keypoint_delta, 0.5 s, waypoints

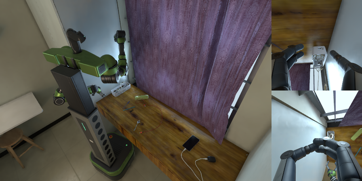R -236 655 1588, 0 88 48, 68 35 -65, 0, tips 0 -4 128, 12 0 130, -12 1 131. L -502 1138 1344, 31 89 35, -60 -10 79, 70, tips 0 44 144, 12 -43 145, -12 -43 145. Base. Camera 1279, -6 64 77, 100 9 0

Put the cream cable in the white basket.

R489597499501510481502507481t500512490i500491494m500489493 L500500500497500504503501497t500499500i500500500m500501500 B500500500
